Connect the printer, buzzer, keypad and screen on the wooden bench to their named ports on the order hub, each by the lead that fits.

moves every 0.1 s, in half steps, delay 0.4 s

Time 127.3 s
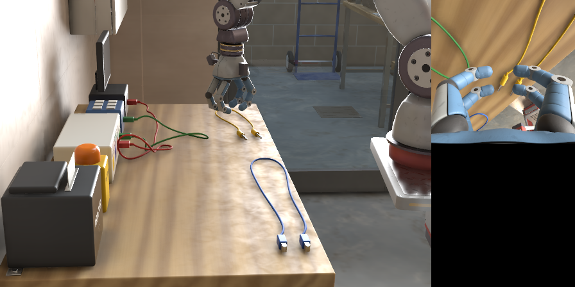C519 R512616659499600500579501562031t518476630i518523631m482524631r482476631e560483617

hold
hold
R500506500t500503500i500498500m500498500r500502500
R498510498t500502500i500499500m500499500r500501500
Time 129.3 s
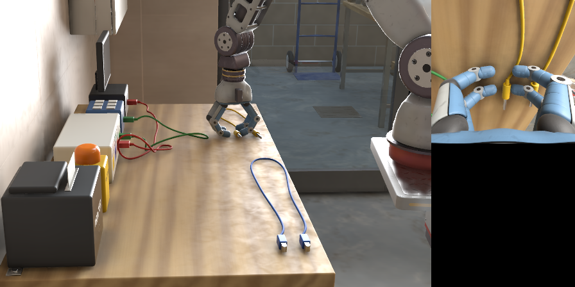C519 R513631656501600501596499530026t518481630i518522629m482520630r482480630e553490621

Rt500501501i500500502m500498500r500501501
Rt500504500i500501501m500495499r500504500
Rt500504500m500495500r500505500
Rt500504500m500495500r500505500
Ri500501502m500495500r500505500
Rt500502500m500495500r500505500
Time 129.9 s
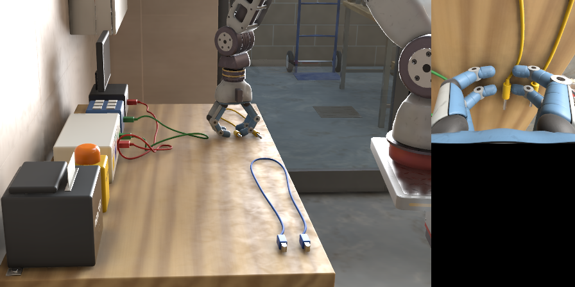C519 R513631656500600501596499530025t518481631i518522630m482520631r482481631e553490621

Rt500503500i500501502m500500499r500501500
Rm500500499
Rt500503500r500499499
R500504500t500503500i500501502
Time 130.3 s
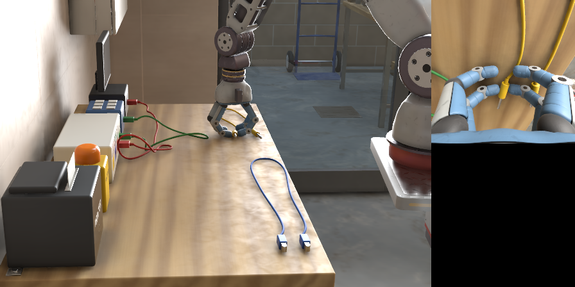C519 R512631656500600501595499530022t518485631i518523629m482515631r482486631e553490621

Rt500503500
Rt500503500
Rt500503500
hold
